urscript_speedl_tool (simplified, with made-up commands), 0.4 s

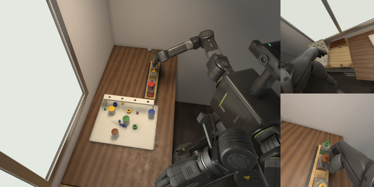R 118 1026 1104, -32 94 12, 37 0 93, 15, tips 16 26 124, 16 67 125, 6 45 62, -10 43 56, -22 42 51. L 106 593 140, 0 100 0, 96 0 28, 96, tips 15 12 123, 21 -106 124, 4 -106 125, -13 -107 122, -28 -104 102. Base. Camera 1154, 0 79 61, 100 0 0

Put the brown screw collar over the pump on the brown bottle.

right: speedl(in_tool([-0.001, -0.002, 0.003, -0.05, 0.00, 0.13]), a=5)
right: rq_move(255)
right: set_thumb([0.000, 0.000, 0.000])
right: set_index([0.000, 0.000, 0.000])
right: set_middle([0.000, 0.000, 0.000])
right: set_ring([0.000, 0.000, 0.000])
right: set_little([0.000, 0.000, 0.000])
left: speedl(in_tool([-0.001, 0.002, 0.000, 0.00, 0.00, 0.00]), a=5)
left: rq_move(0)
left: set_thumb([0.000, 0.000, 0.000])
left: set_index([0.000, 0.000, 0.000])
left: set_middle([0.000, 0.000, 0.000])
left: set_ring([0.000, 0.000, 0.000])
left: set_little([0.000, 0.000, 0.000])
set_base([0.000, 0.000, 0.000])
